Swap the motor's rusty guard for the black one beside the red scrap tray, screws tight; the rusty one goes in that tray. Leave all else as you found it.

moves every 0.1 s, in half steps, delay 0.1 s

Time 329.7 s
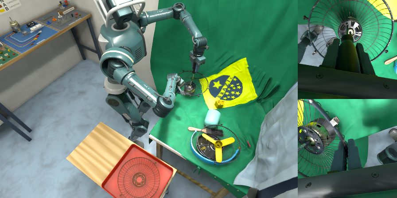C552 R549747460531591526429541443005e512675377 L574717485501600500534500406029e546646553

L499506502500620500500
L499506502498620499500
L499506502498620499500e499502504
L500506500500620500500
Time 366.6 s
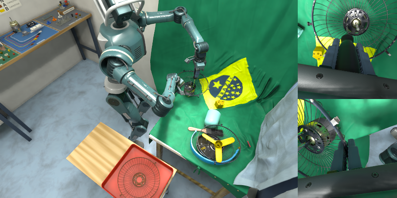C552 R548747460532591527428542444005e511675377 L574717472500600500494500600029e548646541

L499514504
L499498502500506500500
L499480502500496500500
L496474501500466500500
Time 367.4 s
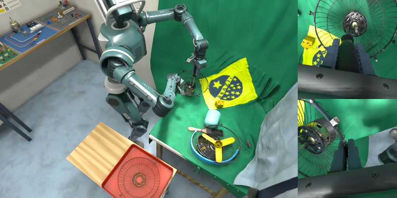C552 R549747460532591526429541443005e511675377 L572713473500600500455500589029e547643542

L489498501500396500500
L491498503500394500500
L489498503499394502500
L491498503499396502500
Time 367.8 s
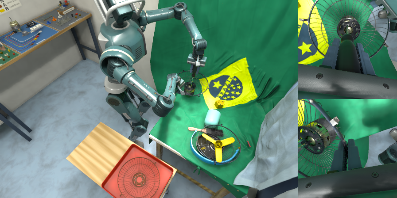C552 R549747460532591527429542443005e511675377 L570713473500600500405501530029e547640543

L490498505502394501500e497480497
L490498505502394501500
L491498503500394500500
L492498506499394502500
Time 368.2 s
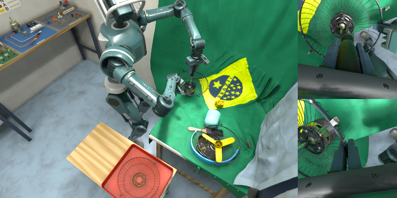C552 R549747460532591527429542443005e511675377 L568712474500600500412500453029e546637543

L492498506499394502500
L492498506502394501500
L492498506502396501500
L491498508499394502500e494476498
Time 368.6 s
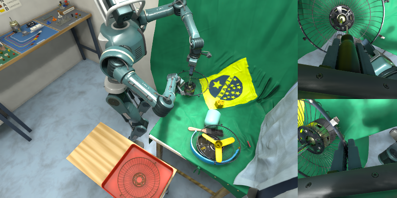C552 R549747460532591526429541443005e511675377 L566712475500600500473500404029e546634544

L493498508499394502500e493476502
L493498508500394500500
L493498508502394501500
L493498508501394503500
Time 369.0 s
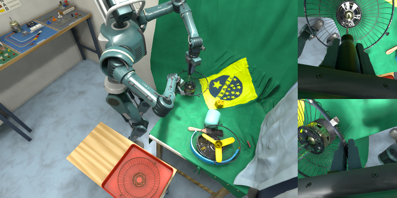C552 R549747460532591527429542443005e511675377 L564712477500600499550499413029e544629544

L493498508499400502500
L495498509500416500500
L497498508502440501500
L497500503500468500500
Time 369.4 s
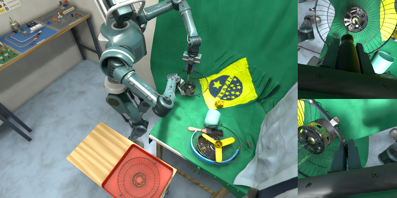C552 R549747460532591526429542443005e511675377 L563711479500600499595500469029e543625544

L500500500500490500500
hold
hold
L500506500
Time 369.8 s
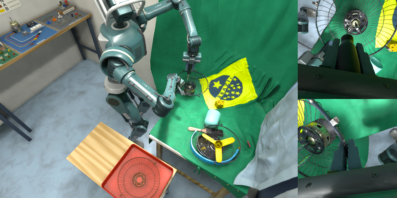C552 R549747460532591526429542443005e511675377 L563711479500600500599500483029e543625544

L499514502
L499518502
L499518502
L500514500
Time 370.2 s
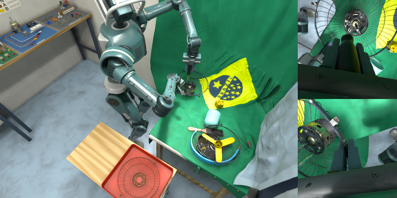C552 R549747460532591527429542443005e511675377 L563714479500600500599500483029e543626544

L500512500498504499500
L500510500498530499500
L500510500500562500500
L500508500501586498500
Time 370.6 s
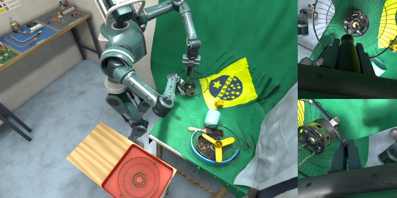C552 R549747460532591527429542443005e511675377 L563717479500600499596500473029e544628544

L500506500498602499500e504514506
L500506500498610499500
L500506500498614499500
L500506500498614499500
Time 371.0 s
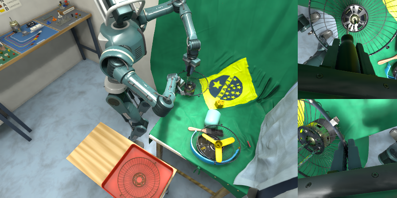C552 R549747460532591526429541443005e511675377 L563717479500600500554500416029e545631545

L500506500498612499500
L500510500498610499500
L500514500500612500500e504520501
L500520500500614500500e503516497
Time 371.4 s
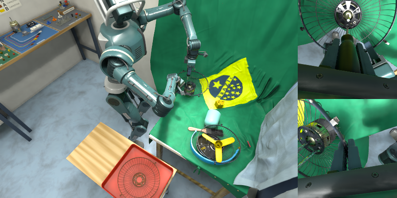C552 R549747460532591526429542443005e511675377 L563717479500600500472500404029e546635547

L498524499498612499500
L497530501498612499500
L499534502498612499500
L499536502498612499500
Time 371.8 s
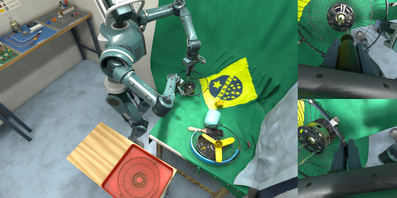C552 R549747460532591526429542443005e511675377 L563717479500600500410500457029e546637547

L499536502498612499500e503522505
L499536502498614499500e503522505
L499536502498614499500e503524505
L499536504498614499500e502522507
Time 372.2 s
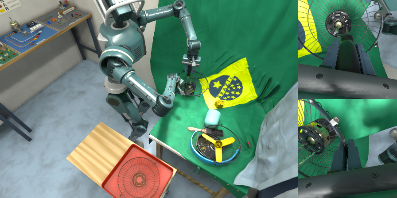C552 R549747460532591526429541443005e511675377 L563717479500600501408499539029e546640548

L499536504498614499500e502522507
L499536502498612499500e502520501
L499536502498606499500
L499536502498592499500
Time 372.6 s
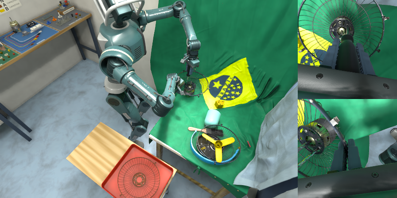C552 R549747460532591526428542444005e511675377 L563717479500600501466500594029e546641548

L499536502498574499500
L499536502498546499500
hold
hold
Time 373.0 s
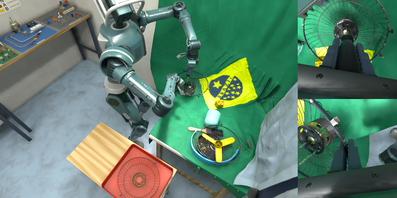C552 R548747460532591526428541444005e511675377 L563717479500600500514500599029e546642549

L499528502
L499518502
L499498502
L497474501
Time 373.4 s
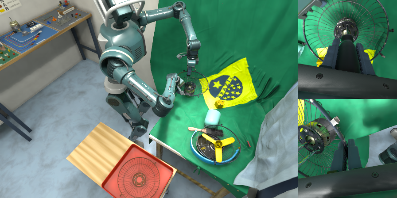C552 R548747460532591526428542444005e511675377 L563717479500600500515500599029e546642549

L498446499500504500500
R500498500501500498515 L498432499
L500432500e493460502
L500438500
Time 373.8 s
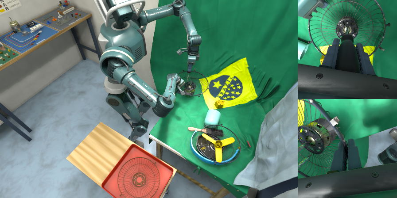C552 R549747460532591526429541443006e511675376 L563708479500600500519500598029e545638551

L500452500
L500470500500496500500
R498500499 L502486494496486499500
R498496499 L504498487492472497500
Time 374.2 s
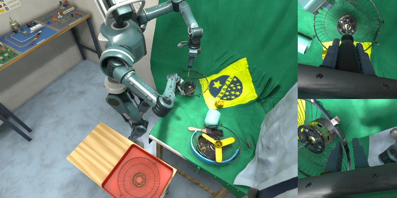C552 R549746460532591527430542443020e511675376 L563697479500600500517500599029e544632551

R495488496 L505506478487450496500
R492476493 L506510470480432496500
R487464489 L507510466473420497500
R486456485 L508510463470414501500
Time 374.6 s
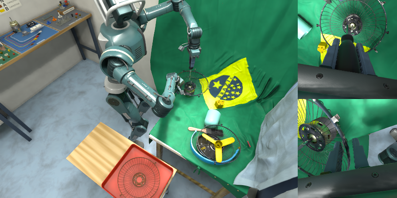C552 R548743459533591527430542443020e510673375 L564698475505599491482510598029e544632552

R488456485 L510510463467412504500e498498506
R494458485503504499530 L510510463466412508500e498498506
R509456484512512496500 L508508463462412513500
R526452479519520494500 L508510463460414518500
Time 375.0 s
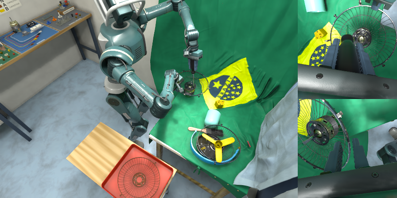C552 R545734456533590527429543444023e508668370 L566700466515595473427529561029e544632553

R541442472528528492500 L508508463459416522500
R550432464537534491500 L508508463456418525500
R552428456543536491500 L508508463455422527500
R550424451545534492500 L508508463454424531500
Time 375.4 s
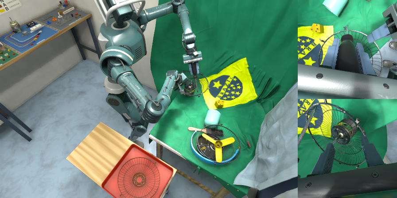C552 R553721450545581537423556469050e498665362 L568702458524587456403525496029e545637554

R544426449544532494500 L508508463450426536500
R537432451544528496500 L508506465449430538500
R527446458535522497500 L508506471454438537500
R516462470524514497500 L506504475460450533500
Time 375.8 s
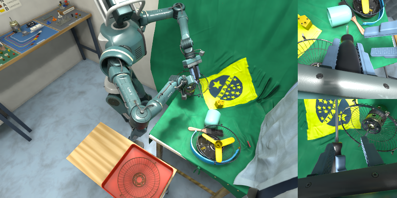C552 R563704439559564550424564509050e484662353 L570704450532575442420489442029e546648555

R509480484515508499500 L506504481471466524500
R504492493 L504502489482478515500
R501498498 L502500494492490506500
L498500499497498501500
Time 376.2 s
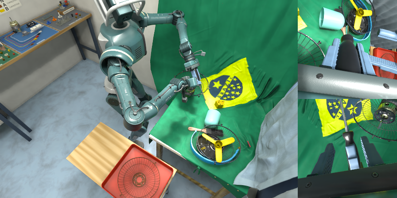C552 R565698434563556553425562523050e479661351 L571705446536567435443460428029e545659556

hold
L500500500
Re502510501
R504504506
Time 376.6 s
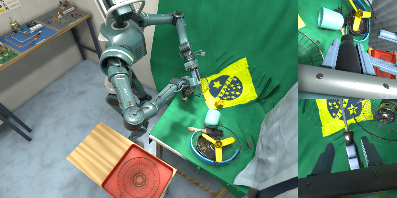C552 R565698434563556553425563523050e479661351 L571705445536566434444459428029e545660556

R511510510
R519514519
R525524525
R530528529
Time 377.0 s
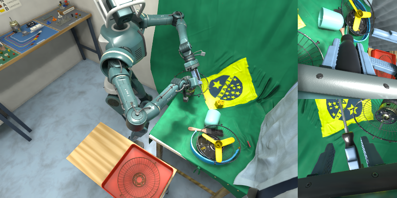C552 R567700437563556553425563522050e482664352 L571704445536566434444459428029e545661556

R531528527500500500460
R523522520500500500460
R514514515500500500460
R506506506500500500463
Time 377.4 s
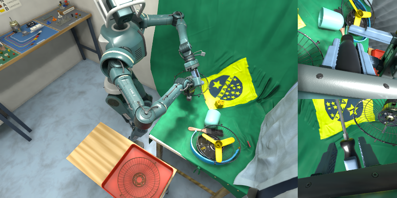C552 R574706442563557553425562522037e490668357 L571705445536566434444459428029e545661556

hold
hold
hold
R502500501
L500500500500500500521
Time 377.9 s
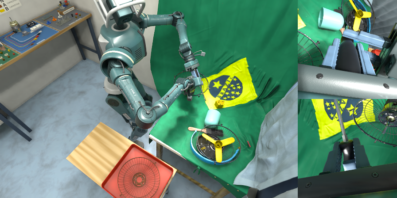C552 R574707443563557553425562522023e491669357 L571705445536566434444459428029e545661556

hold
hold
L499500502
hold
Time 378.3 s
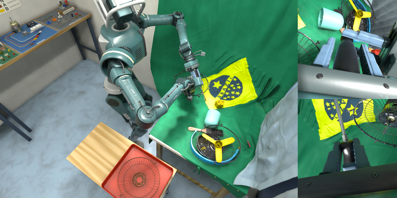C552 R575707443563557553425562522023e491669358 L571705445536566434444459428050e545661556

L500500500
hold
L497496503
L495492509
L489482520
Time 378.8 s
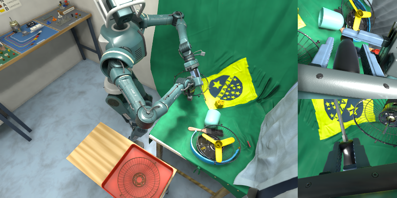C552 R575707443563557553425562522023e491669358 L571704446536566434444459428050e545661556

L484472528
L479462539
L477456543
L478458541
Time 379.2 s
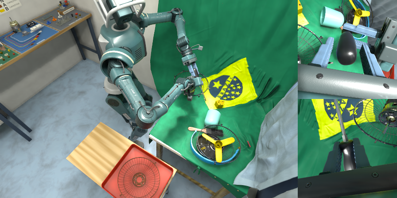C552 R575707443563557553425562522023e491669358 L567697453537566434444459428050e544658563

L480464535e487474538
L485476525e489476528
L493486515e494490513
L497494508e496496505
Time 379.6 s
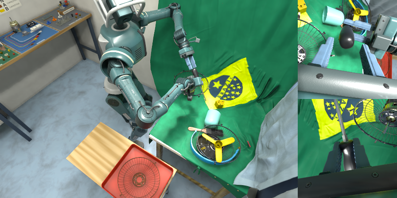C552 R575707443563557553425562522023e491669358 L563690460537566434444459428050e541653570

hold
hold
hold
R496508494492496497500 L497492514
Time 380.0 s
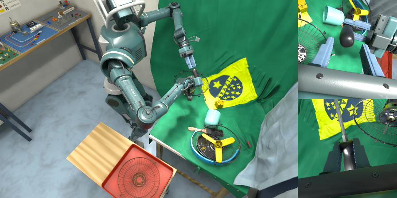C552 R575707443563557553425562522023e491669358 L563690460537566434444459428050e540652571

R491520489480490496500 L496480532
R483536482465480492500 L492468548
R475554473451470490500 L491466554
R470568463440458491500 L494478538
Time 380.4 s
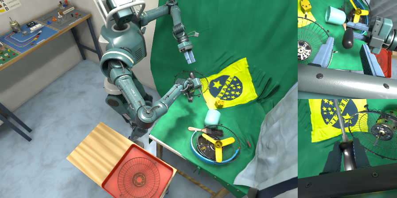C552 R572713440560564548427568501023e491668357 L562685468537566434444459428050e537650578

R466578457433450492500e509478503 L499490515
R465586453432446496500 L501498503
R465590453433442499500
R463592452438438503500
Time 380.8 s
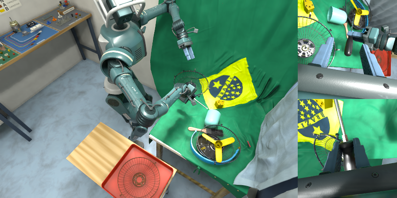C552 R565731430549582531442557442023e493664358 L561682472536566434444459428050e533648582

R464590450439436505500
R465590453444436511500
R468588456449438513500
R474582464462448513500
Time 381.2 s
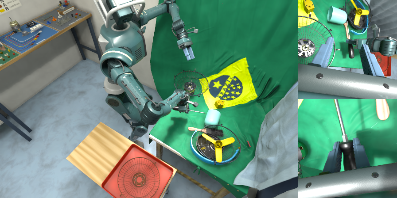C552 R557752420534593511478519404023e498665361 L561683472536566434444459428050e533649582

R480572472473460512500e528512524
R488562485485478508500e524514523
R496552494493490502500
R498540499
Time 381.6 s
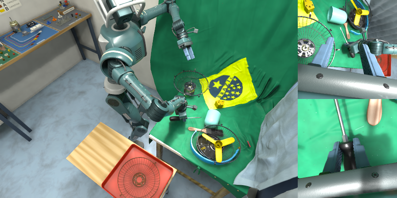C552 R554767415526597501503501400023e504668366 L561682472536566434444459428050e533648582

R498528499
R500520500
R500514500499500502528
R499508502
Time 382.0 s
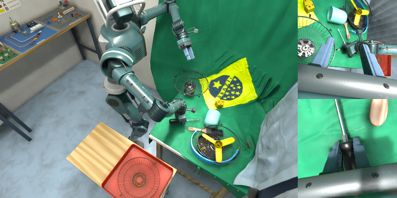C552 R554773414526597501504500400023e505672368 L561683472536566434444459428050e533649582

R500506500
R500504500
hold
hold
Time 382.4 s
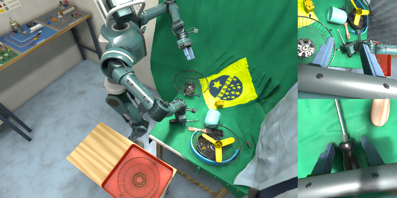C552 R554774415525597501504500400051e506673369 L561683472536566434444459428050e533649582

R498494499
R496484499
R492470499
R489458501
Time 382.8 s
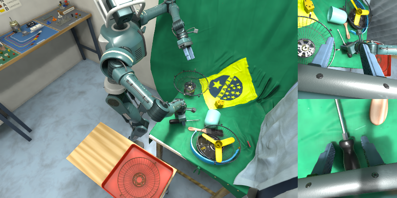C552 R553772414525597501504500400051e505672368 L561683472536566434444459428050e533649582

R485444499
R484434499
R484432499
R484434499
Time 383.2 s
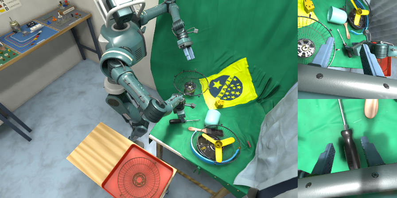C552 R550759415526597501504500400051e502665364 L561682472536566434444459428050e533649582

R486442497
R488452498
R491468501
R496480501
